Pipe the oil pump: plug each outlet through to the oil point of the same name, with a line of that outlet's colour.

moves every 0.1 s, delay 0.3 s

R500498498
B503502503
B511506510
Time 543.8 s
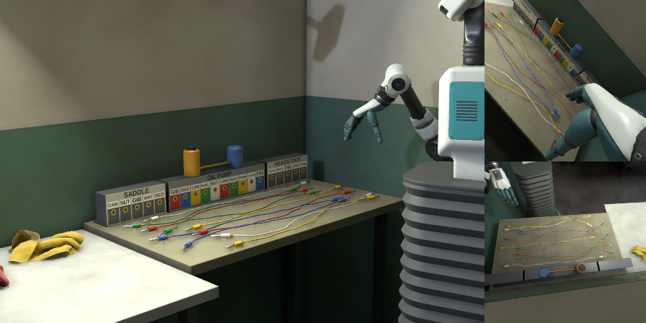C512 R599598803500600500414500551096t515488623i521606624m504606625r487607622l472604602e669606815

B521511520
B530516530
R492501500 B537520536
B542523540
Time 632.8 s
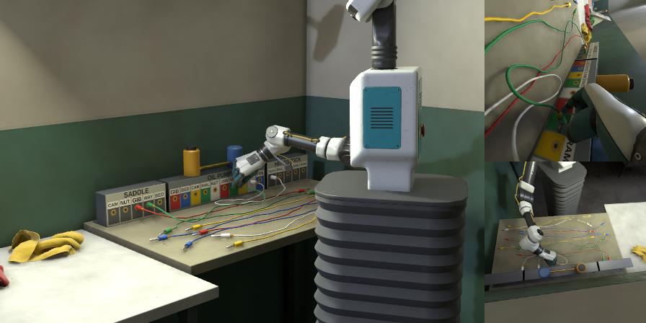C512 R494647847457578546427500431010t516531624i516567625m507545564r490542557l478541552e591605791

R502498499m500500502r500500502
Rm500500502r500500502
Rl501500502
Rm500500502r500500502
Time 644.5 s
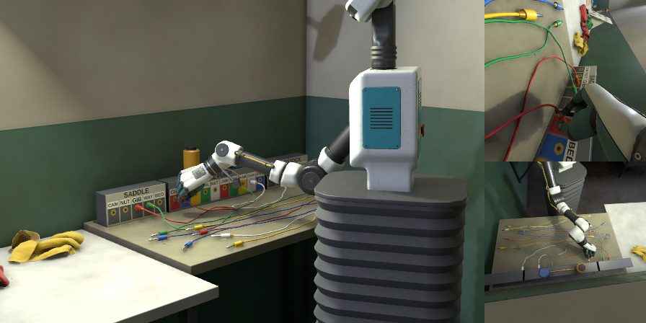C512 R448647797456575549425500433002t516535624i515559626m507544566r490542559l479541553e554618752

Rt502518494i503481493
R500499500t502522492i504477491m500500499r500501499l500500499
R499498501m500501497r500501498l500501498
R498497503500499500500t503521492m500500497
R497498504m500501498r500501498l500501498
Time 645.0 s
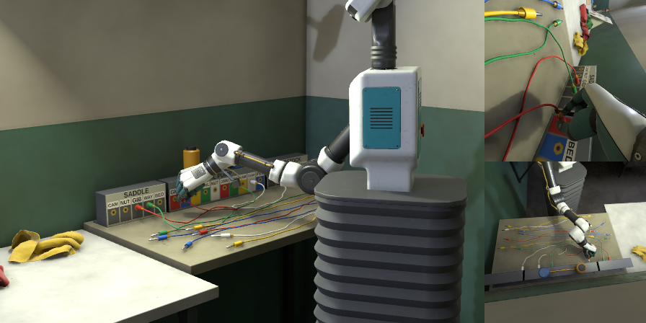C512 R448647798456575549425500433001t515535624i516559626m507544567r490542559l478541554e554618752

R495498506
R494498506t503523490i500475488m500501499
R494497507t503527488i501470485r500500499
R495498507501499500500t504531485i503467482
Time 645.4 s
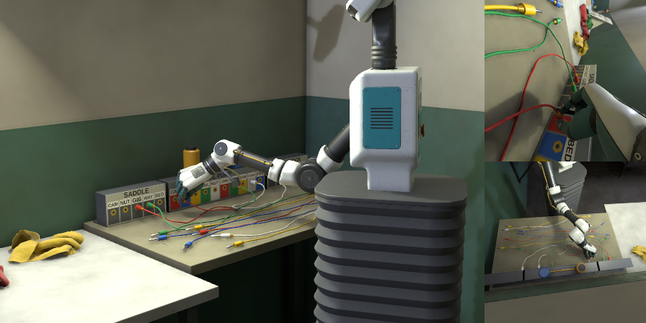C512 R447647799455575549426500433000t516536624i521558627m507544564r490543557l478542552e553617753

R496497508t505535482i507464480
R497497507t506539478i509461476
R497496507t506542475i510458473
R497497507
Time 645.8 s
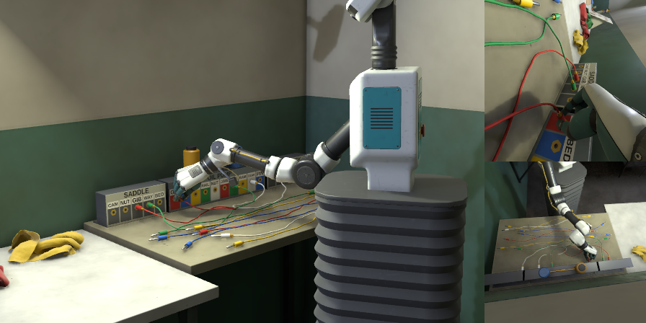C512 R444647801455575548427500432001t516536624i516558626m507545563r490543556l478542551e549614756

R497497507
R496497507t505540476i510457472
hold
R496497507
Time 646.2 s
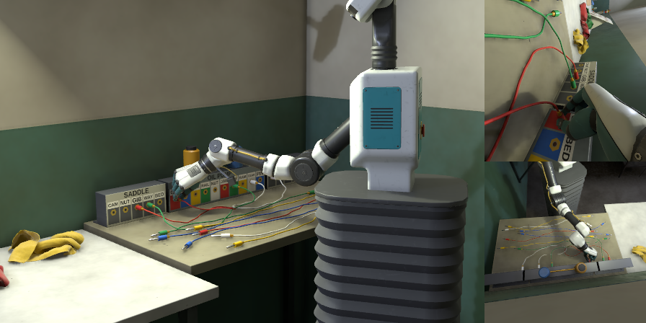C512 R444647802455575548427500432000t517537623i516559626m507545563r490543556l478542551e548612756

hold
hold
R498497501501502501500
R501498497
R501498496501502501500
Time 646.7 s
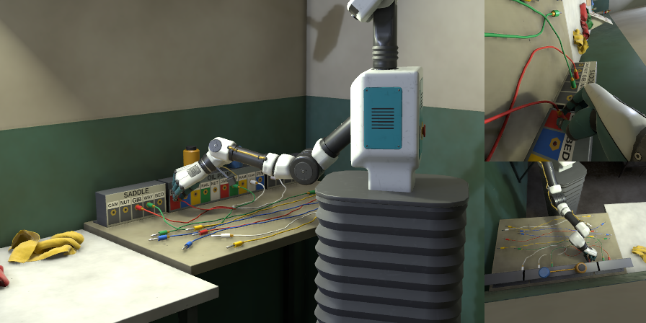C512 R444647803455576548427500431000t518538623i516559626m507545563r490543556l478542551e548612757

R502498496t503531484i507464481
R501497497t501511496i502487496
Rt501499500i500501500
Rt502497500i500503500
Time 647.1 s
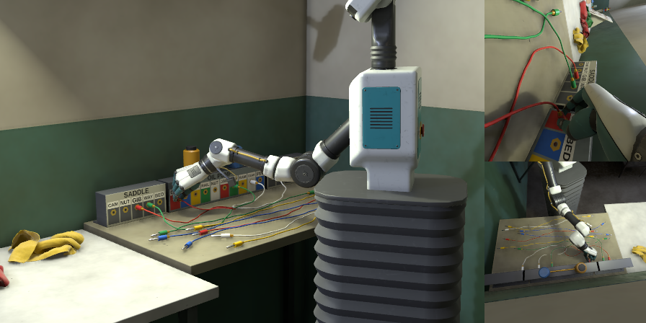C512 R444647802455575549426500433000t516538623i516559626m507545563r490543556l478542551e549614755

Rt501496500i499505500
Rt500492500i499507499m500498503r500498504l501498502
R501498499i499505499m500499504r500499504l500499503
Rt499495501i500502500m500500506r500498507l501498506
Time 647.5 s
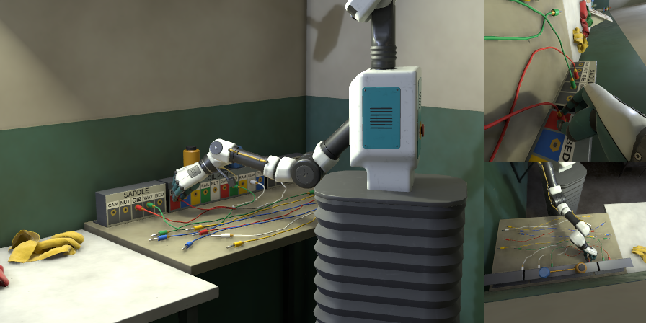C512 R444647802456575549426500433004t516534624i516562626m507545563r490543556l478542551e549614755

R502495498499501499500t499499501m500500504l500499503
R505487494498504498500i500499500m500498505r500500504l501498503
R509480491496507496500m500498504r500500502l501499503
R512477489493511495500m499500505r500500502
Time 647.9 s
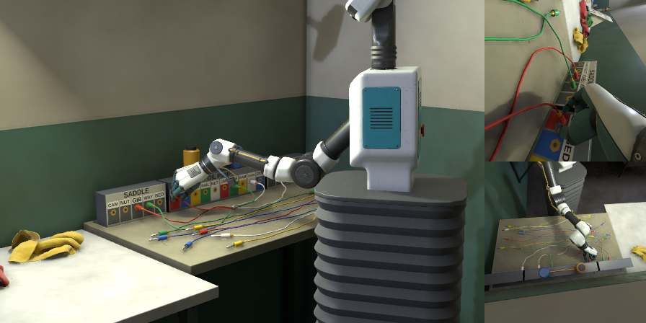C512 R444647802456575549425500434013t515527624i515567626m507544568r490541562l478540556e549614755

R512478489491514494500m499500502
R512482491490515493500m500501502r500500502
R511485493490515493500m500501501l500500501
R511488494490515494500
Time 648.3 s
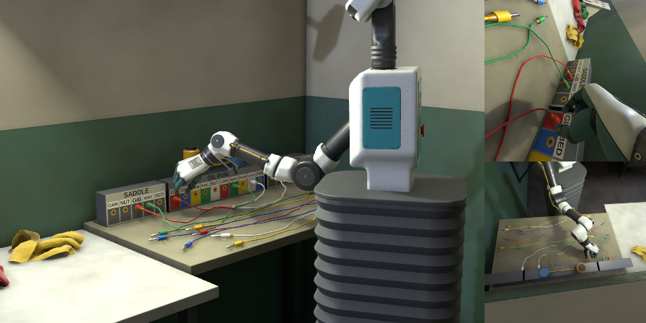C512 R449639798469582547416499446012t515528625i515566625m506543573r490541565l479539559e549615751

R511490494489515495500
R511491495489515496500
R512492496489515496500
R512493497489515497500
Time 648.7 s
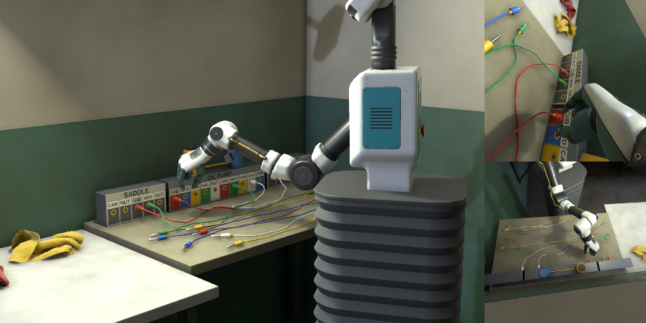C512 R454635795486591539406500466012t515528625i515566625m506544574r490541566l479539560e547614750

R512494498489515498500
R512496498488515498500
R512496497488515499500
R513497497488515500500
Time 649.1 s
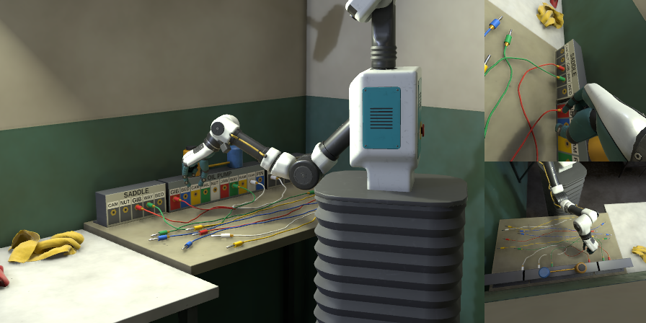C512 R460633794498597524401501488012t515528625i515566625m506544574r490541566l479539560e548614751

R513498498488515500500
R513498499489514501500
R513498498489515501500
R514499498488515502500
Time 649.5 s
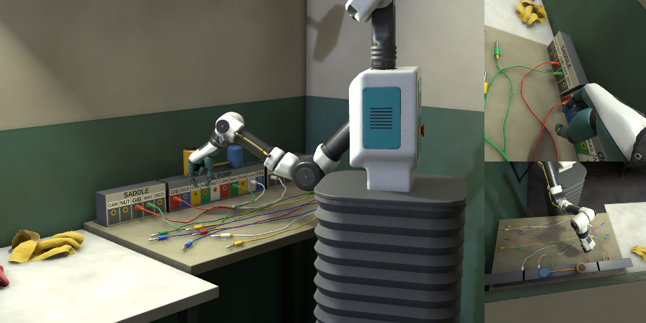C512 R465632792502600507400501510012t515528625i515566625m506544574r490541566l479539560e551616753

R514499498488515503500
R514500499489515503500
R514500498489515504500
R515501498489515505500
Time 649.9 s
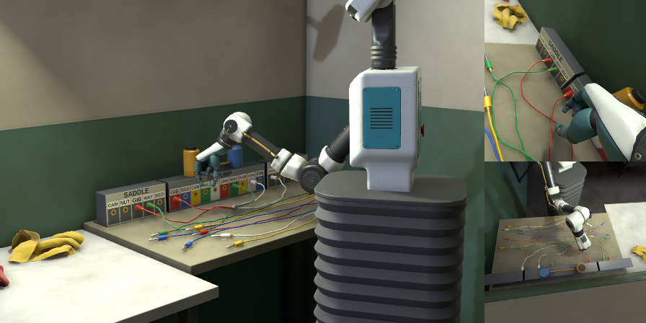C512 R470632791499600492404501529012t515528625i515566625m506544574r490541566l479539560e555618755

R516501498490515505500
R516501498490515506500
R516501497490515507500
R516502497490515507500
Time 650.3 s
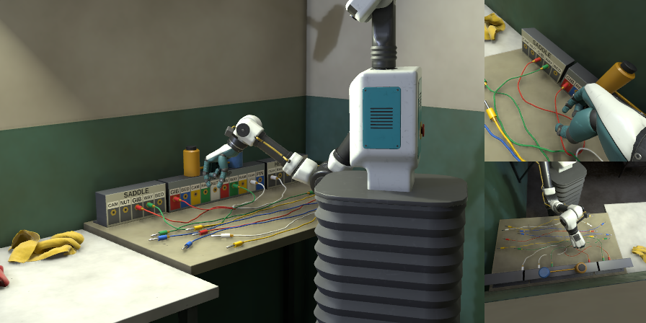C512 R476633791487596476415502552012t515528625i515566625m506544574r490541566l479539560e567623758

R517501497491515507500
R517502497492515508500
R518502496492515509500
R519502495492515509500
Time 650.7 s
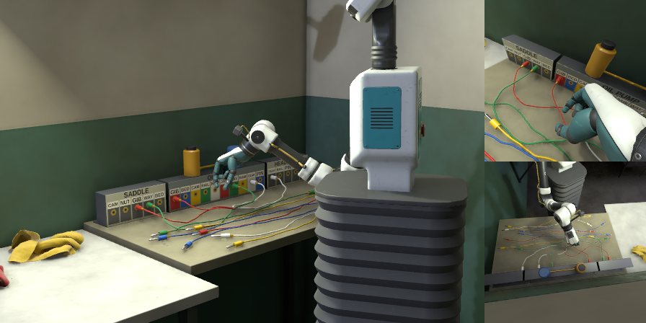C512 R481634790473591468426502567012t515528625i515566625m506544574r490541566l479539560e577626759

R519501495493515509500
R520502494493515510500
R519501494494513509500
R516500494496511508500
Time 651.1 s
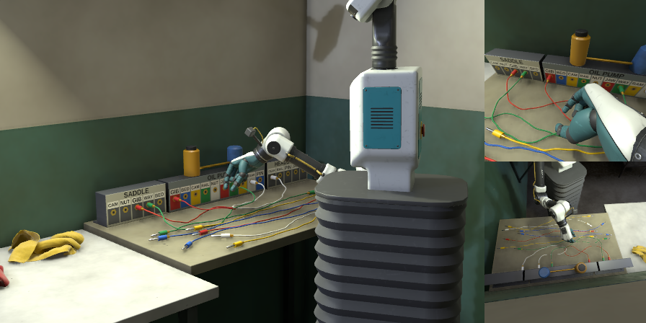C512 R489635788452581466445502583012t515528625i515566625m506544574r490541566l479539560e595630757

R511499495497508505500
R505500497
hold
hold
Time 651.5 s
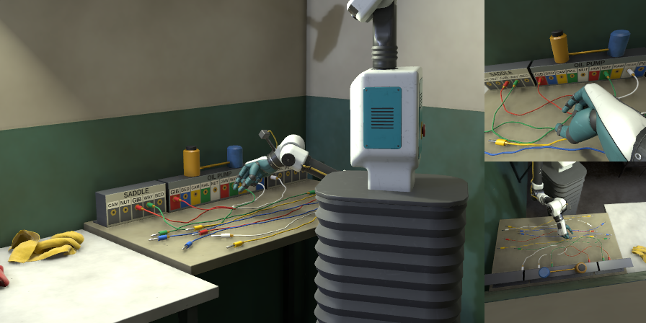C512 R496635786438572470459503591012t515528625i515566625m506544574r490541566l479539560e606632752

hold
hold
hold
hold
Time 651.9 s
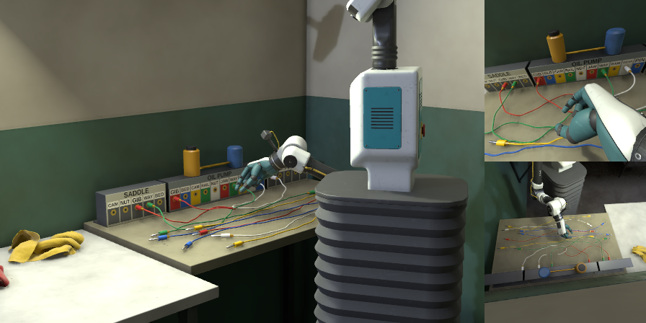C512 R496636786438572470460503591012t515528625i515566625m506544574r490541566l479539560e607632752

R499499499
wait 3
B502502502
B508511511
B516524522
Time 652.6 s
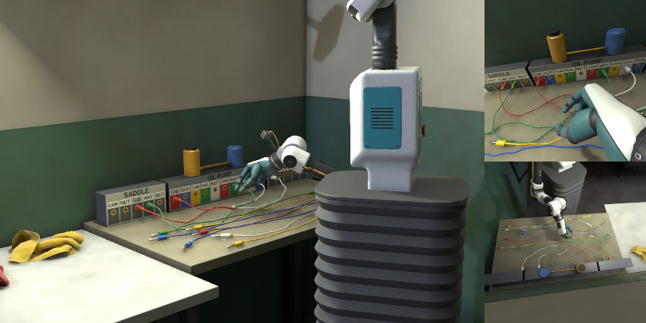C512 R496636786438572470460503591012t515528625i515566625m506544574r490541566l479539560e606632752

R495499496501500500500 B524535533
B529542540
B531545542
B529543540
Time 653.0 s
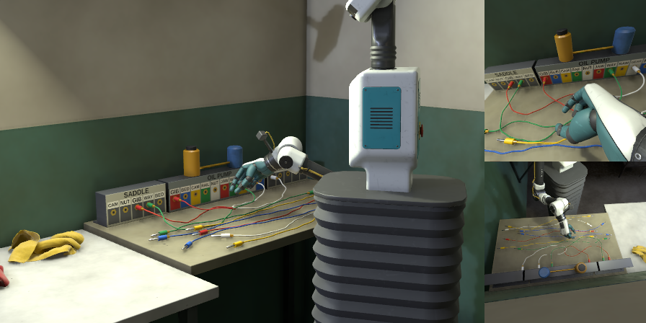C512 R489635781438572468457503590012t515528625i515566625m506544574r490541566l479539560e599632748

B525537535
B518526526
B509513514
hold
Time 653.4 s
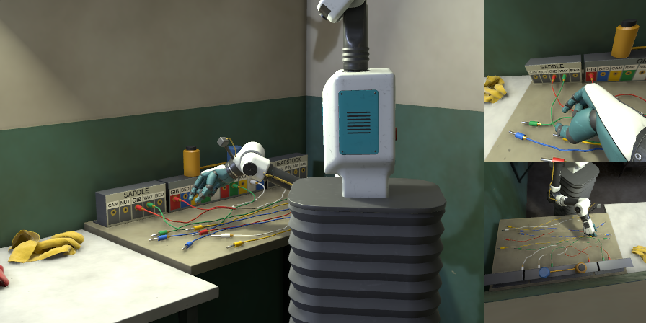C512 R455636748444573460445502583012t515528625i515566625m506544574r490541566l479539560e568632732

hold
hold
hold
hold
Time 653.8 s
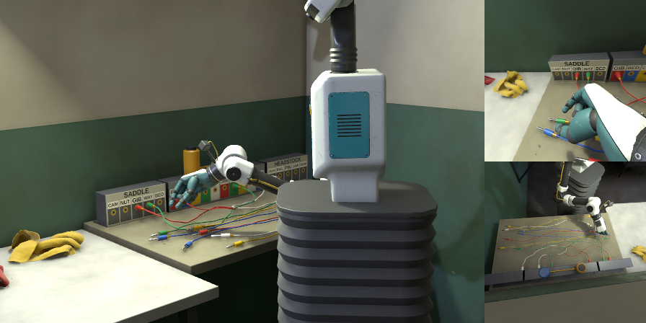C512 R449635739445572458442502581012t515528625i515566625m506544574r490541566l479539560e565631730

hold
hold
hold
R499500500
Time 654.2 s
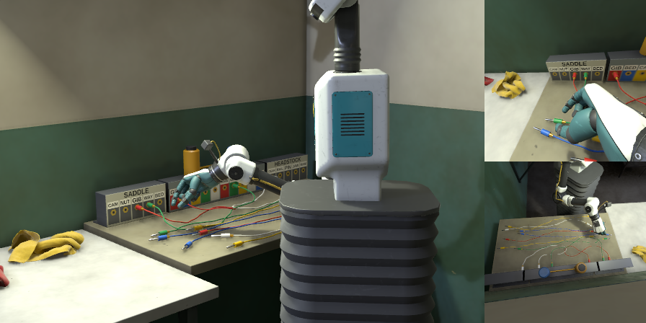C512 R449636740445572458442502581012t515528625i515566625m506544574r490541566l479539560e564632729

R492505500500498500500
R484513501500497500500
R479528502500496500500
R479540502500496500500
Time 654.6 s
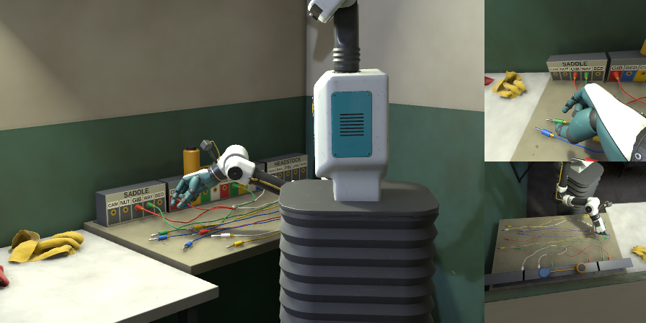C512 R448636740445572458441502581012t515528625i515566625m506544574r490541566l479539560e563632729

R487539501
R494531500
R499520499
R501512499t500506500i500495500
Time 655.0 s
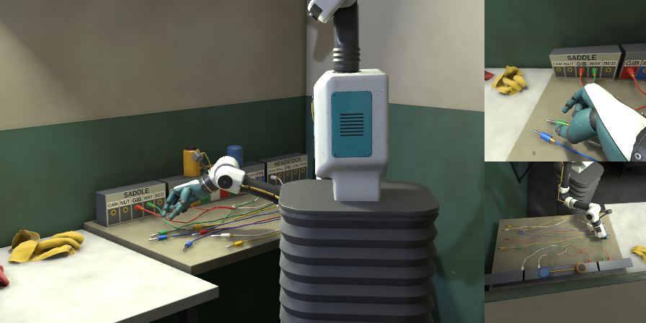C512 R440649741448572455437503577012t515528625i515566625m506544574r490541566l479539560e558633726

R501506499
R500503499t500506500i500495500
Rt500506500i501494500
R501502498t500506500i501494500
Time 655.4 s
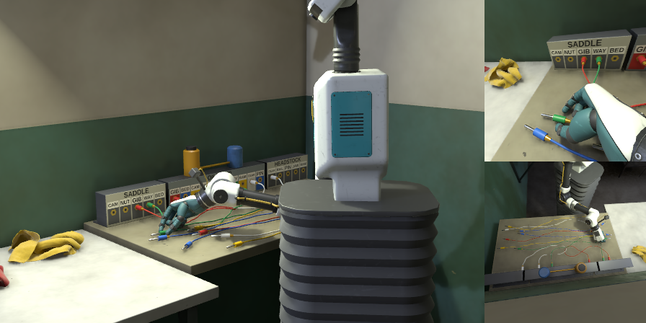C512 R439657741447572455437502577011t515529625i515566625m506544574r490541566l479539560e558633724

Rt499506500i500494500
R501501498t499506498i500494498r500499499
Rt500511496i502488496m500500498r500500498l500501498
R501500499t501516494i503483494m500500497r500500497l501500497
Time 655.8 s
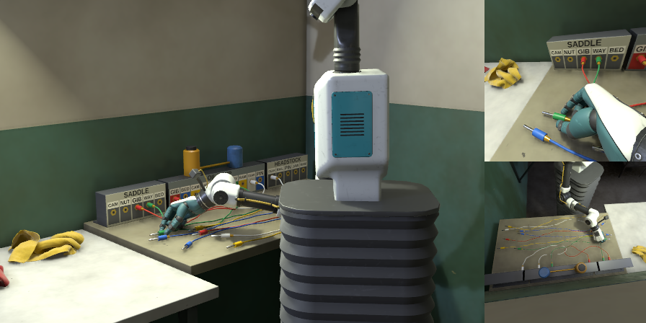C512 R439657741447572455437502578002t516535625i516561626m506544574r490541566l479539560e558633724

R501500499r500500497
Rm500500497r500500497l501501497
Rt500515496i501485496m500500497r500500497l501500497
Ri502484495m500500497r500500497
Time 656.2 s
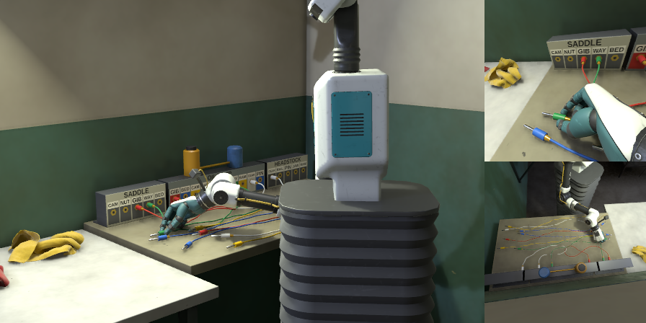C512 R439657741447572455437502578000t516536625i516560626m506544572r490541564l479539558e558633724

R500499499t500516495m500500497r500500497l500500498
R501496499500501500500m500500497r500500497l500500498
R502490500500503500500m500500497
R504482504500506500500t501514495i501486495m500500497r500501497l500501498
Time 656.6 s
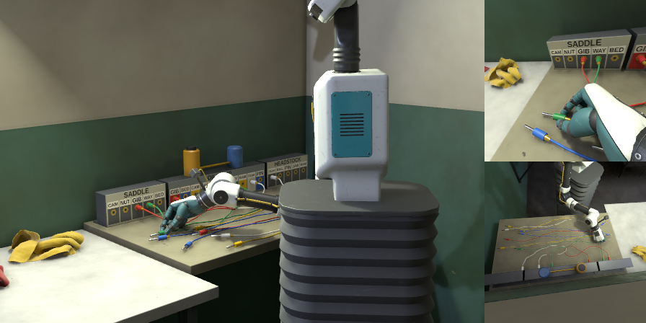C512 R439657741447572455437502578000t515536625i515559627m506544569r490541561l480539555e558633724

R508477508500510500500t502510497i501489497m500500497l500501499
R514476516500514500500t502509497i501490497m500500499r499502499
R518477522500517500500m500500501r499501501l500501501
R521481527500519500500t501510497
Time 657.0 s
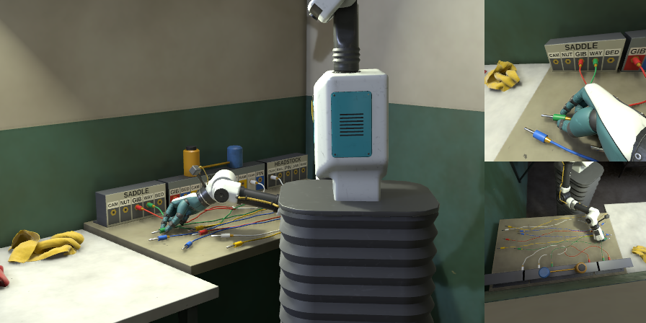C512 R440652743445572458442503582000t514536625i516559626m506544565r490541558l479540552e559633724

R522484529501519500500t502512497i502489497
R523487530501519500500t502513496i502488496
R522489531501519500500t502514496i502487496m500501499r500501499l500500499
R522492532500520500500t502515495i502485495m500501498r500501498l500501499
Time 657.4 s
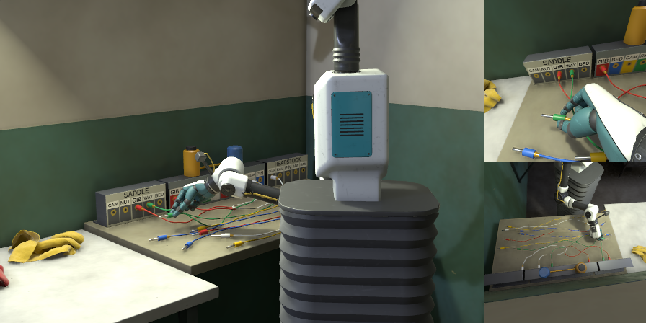C512 R448644754436572474465503594001t514536625i516559627m506544565r490542558l478541553e565632729

R521493532500520500500t502516495i502484495
R522495533501519500500t502514495i502486495m500500498l500501499
R521496533501519500500t502513496i502487496
R521497534500519499500t501510497i501491497m500499500l501500500
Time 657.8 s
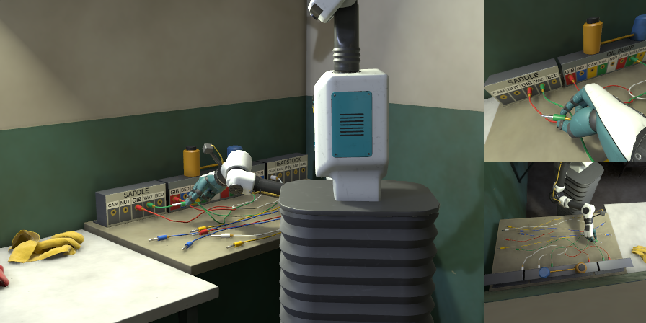C512 R458640768431572494493502600001t514536625i516559627m506545564r490543557l478541552e570628738

R520498535500520499500m500499502r500499501l501499501
R518500534501520500500m500499503r500499502l501499502
R516502534501519500500
R515503534500519499500
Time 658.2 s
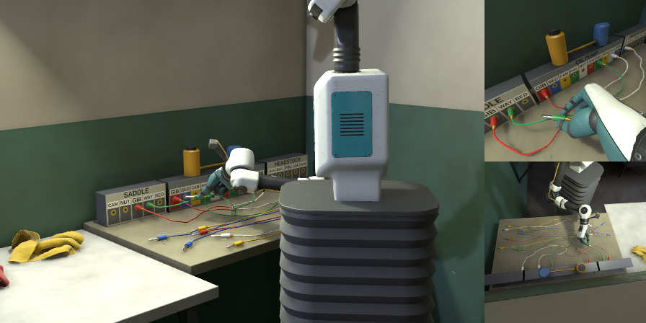C512 R466639782431572511517501599001t514536625i516559627m506545563r490543556l478542551e572624745

R514504534500519499500m500500501r500500501
R511507534501519499500l500499501
R507509532501519500500
R502510526500516500500
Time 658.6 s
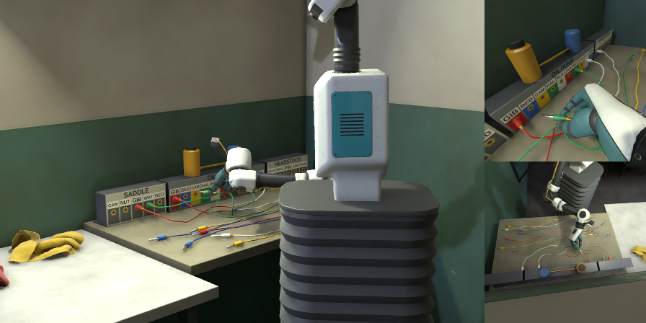C512 R473640798438572530545501590001t514536625i515559626m506544566r490542559l479541553e570619751

R499509520500513500500
R496508513500509499500
R496506508500506499500
R497502503501503500500
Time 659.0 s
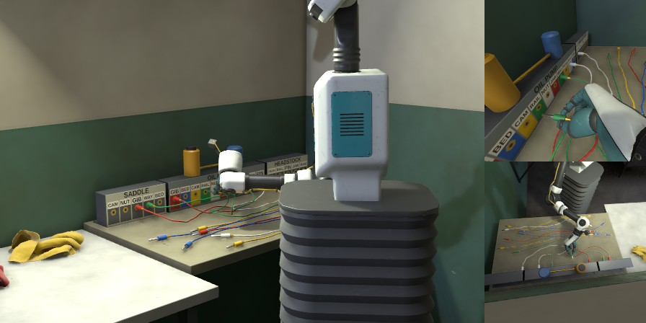C512 R477645814449572547568501573001t514536625i515559626m507544566r490542559l478540554e559620751

hold
hold
hold
hold
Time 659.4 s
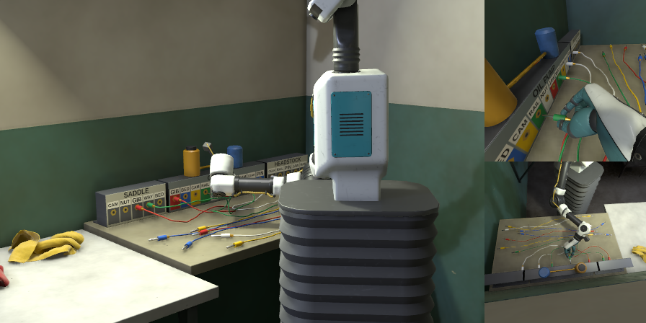C512 R476647817453572551574500568001t514536625i515559626m507544566r490542559l478540554e555621749

hold
R499498499502502502500
R498498500504503504500
R497499500
R497499501501501501500
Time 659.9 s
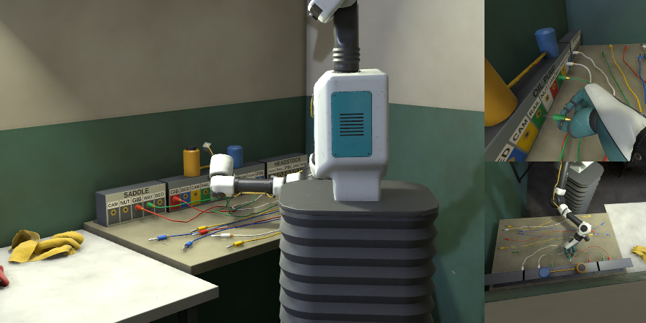C512 R476647817453571552574500567001t514536625i515559626m507544566r490542559l478540554e554622749

R497498502
R497498503
R497498503
R498498502
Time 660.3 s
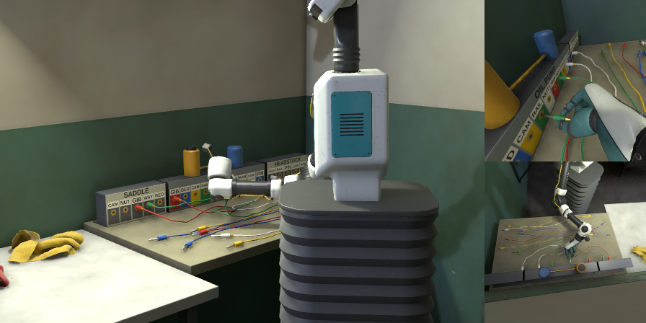C512 R474647818452568555576500565001t514536625i515559626m507544566r490542559l478540554e552622748

R499498501
hold
hold
hold
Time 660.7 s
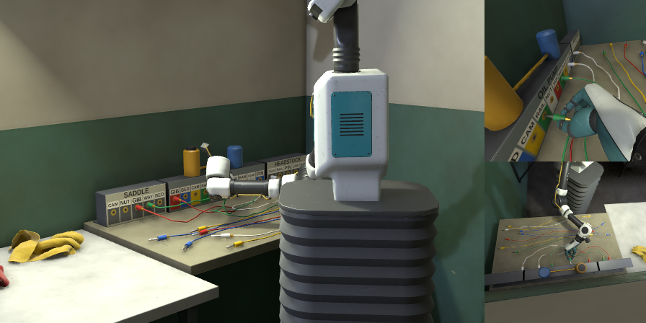C512 R473647820452568555576500565001t514536625i515559626m507544566r490542559l478540554e551622748

R499499500t502515495i503485495m500500501
R497499502t503522492i504478492m500501500
R495499503t503526490i504475489m500501498r500500498l500501499
R494498504i504475489r500501498l501501498
R494499504t503527489i503473488m500500497r500501497
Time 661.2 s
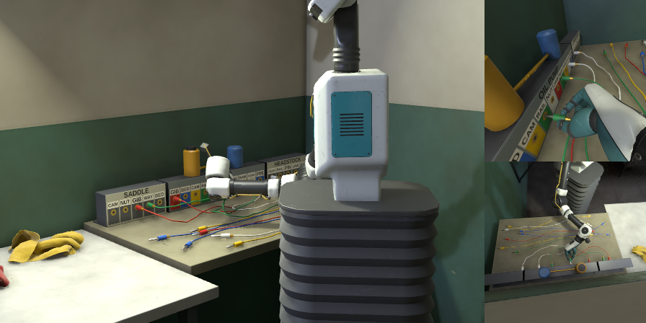C512 R473647820452568555576500565000t514536625i516559626m507544567r490542559l478540554e551622748

R495499503t504529488i503472487l500500499
R498499501t504522491i504479491m500499501r500499501l500500501
R501499500500499500500t502506497i501493497m500498504r500498504l501499504
R506500494498498498500t502496499i500503499m500500506r500498507l501497505
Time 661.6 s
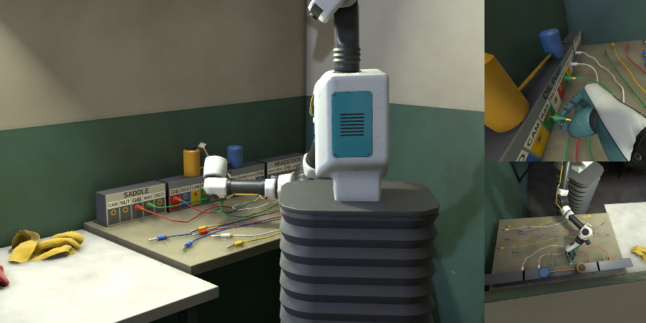C512 R471647822452568555576500565000t513537625i516558626m507545564r490543557l479541552e548621748

R511500490496497496500t501495499i499504499m500500505r500499504l500498506
R511500490t500496499i499504499m500500503
Rt499503499i500498499m500500505r500500503
Rt500512497i501489497m500500502r500500502l501501500
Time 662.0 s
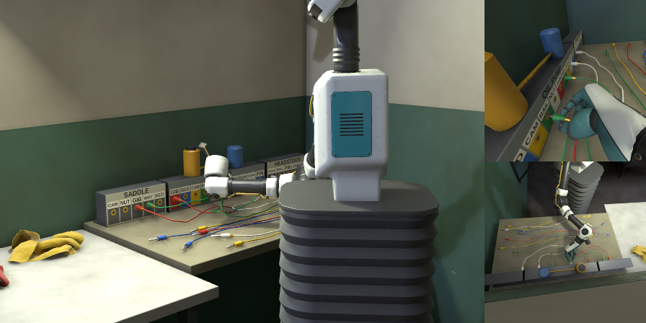C512 R473648820453571552574500567004t516533624i516560625m507544569r490540563l479539557e551621749

Rt501522494i503480494m500500499r500500499l501501498
R499498500t500501501i500499501m499500502r500500502l501500501
R499498501t501505499i501496499m499500501r500500501l500500501
R499498501t503522490i504479490m500500499r500500499l500500499
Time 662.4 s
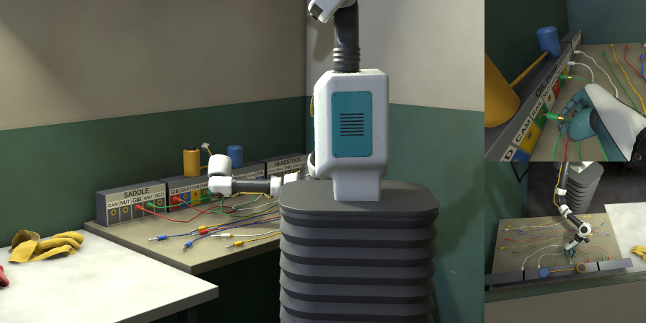C512 R474648819453572551574500567000t515537623i516556624m507544573r490540565l479539559e553621749

R498498501t505536481i507467480
R497499502t505532484i506470483m500500497r500500497
R495499503t504529486i505472485m500500497r500500497l501501498
R494499503t504527487i505474487m500500497l501501498
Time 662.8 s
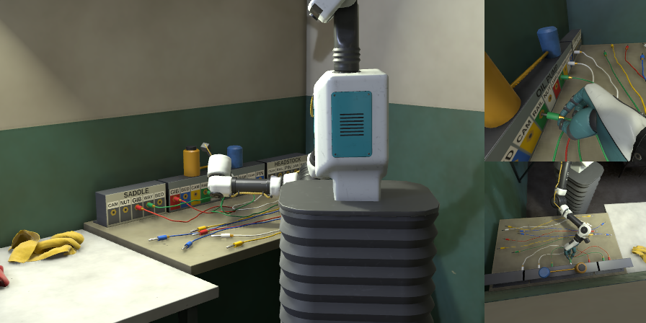C512 R474648819453572551574500567000t515539623i517555624m506544571r490540563l479539558e552621749

R493499503t504525489i505477489m500500497r500500497l501501498
R493499504t504522491i504479491m500500497r500500497l500500498
R493499505500499500500t503519492i503482492m500500497l500500498
R493499505t503517494i503484494m500500497r500501497l500500498
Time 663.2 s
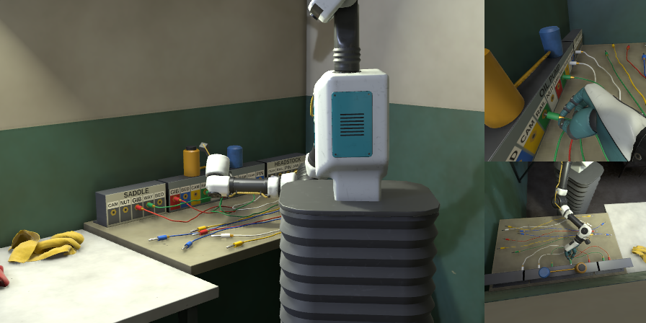C512 R472648820453572551574500567000t514539623i516555624m506544568r490541560l479540555e549621749

R493499505t502515495i501486495m500500497l500501498
R490498507t500511497i496492497m500501498
R491500507r499502499l500501499
R491501506t503510497i501492497
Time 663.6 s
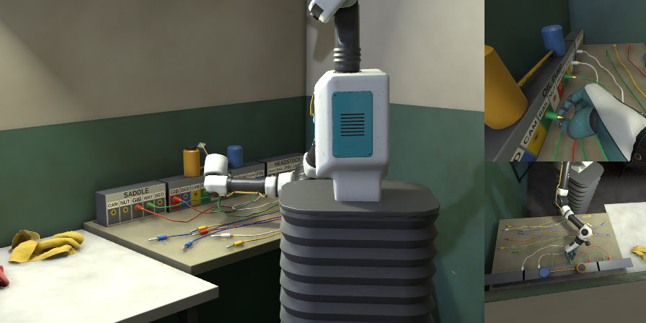C512 R471648822454572551574500567000t514538624i519554625m506544564r490541557l479541553e547621749

Rt503507498i500496499m500500501
Rr500500501l500500501
Ri501495499m500500502
R493501504
